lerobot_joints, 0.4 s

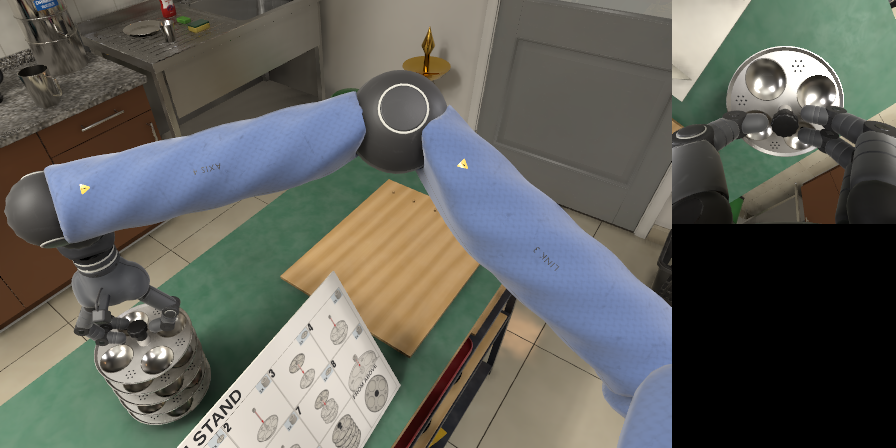R joints 124 -11 -113 68 -76 42 105, 782 268 210, -1 -1 -100, 47 89 -1, 36, tips 0 -30 159, 15 29 160, -15 28 160. Torso joints 571. Base. Camera 175 240 894, 62 -40 -68, -58 -81 -4
{"j1.pos": 123.7, "j2.pos": -10.8, "j3.pos": -113.3, "j4.pos": 68.4, "j5.pos": -75.6, "j6.pos": 41.6, "j7.pos": 105.1, "grip.pos": 24, "thumb_x.pos": 0.0, "thumb_y.pos": -30.4, "thumb_z.pos": 158.8, "index_x.pos": 15.2, "index_y.pos": 28.6, "index_z.pos": 159.6, "middle_x.pos": -15.2, "middle_y.pos": 28.4, "middle_z.pos": 159.8, "t1.pos": 570.6, "forward.pos": 0.0, "left.pos": 0.0, "turn_left.pos": 0.0}

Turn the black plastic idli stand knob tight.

{"j1.pos": 128.7, "j2.pos": -12.1, "j3.pos": -121.6, "j4.pos": 71.6, "j5.pos": -63.5, "j6.pos": 48.0, "j7.pos": 63.2, "grip.pos": 24, "thumb_x.pos": 0.0, "thumb_y.pos": -30.3, "thumb_z.pos": 158.8, "index_x.pos": 15.2, "index_y.pos": 28.5, "index_z.pos": 159.6, "middle_x.pos": -15.2, "middle_y.pos": 28.8, "middle_z.pos": 159.9, "t1.pos": 570.6, "forward.pos": 0.0, "left.pos": 0.1, "turn_left.pos": 0.0}
